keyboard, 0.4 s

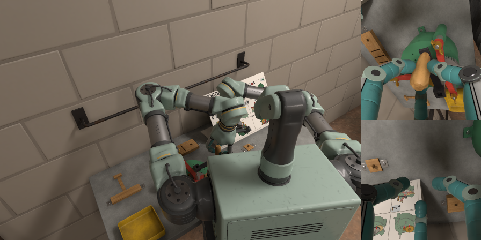R 149 709 835, 0 100 0, -99 0 16, 36, tips 0 -26 147, 22 13 147, -22 13 147. L 86 655 675, -17 96 23, 61 28 -74, 19, tips 0 18 146, 15 -8 145, -15 -8 146. Base. Camera 876, -6 59 81, 100 10 0

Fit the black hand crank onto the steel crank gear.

L> a1 f1 k1 x15
